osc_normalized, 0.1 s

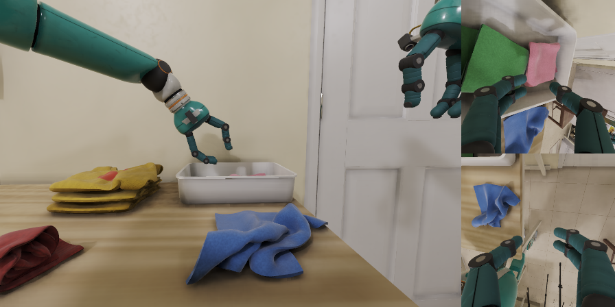R 491 -303 997, 1 20 -98, 18 -96 -19, 50, tips 0 -34 146, 12 33 147, -12 33 147. L 708 31 901, 24 -60 -77, 13 -76 63, 36, tips 0 27 146, 12 -26 147, -12 -26 146. Base. Head 0 6. Camera 185 0 950, 99 0 -10, 0 -100 0

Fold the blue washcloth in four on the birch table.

[0.000, 0.000, 0.000, 0.000, 0.000, 0.000, 0.20, 0.000, 0.000, 0.000, 0.000, 0.000, 0.000, 0.000, 0.000, 0.000, -0.023, -0.004, 0.045, 0.041, 0.005, -0.006, 0.42, 0.000, 0.000, 0.000, 0.000, 0.000, 0.000, 0.000, 0.000, 0.000, 0.000, 0.000, 0.000, 0.000, 0.000]
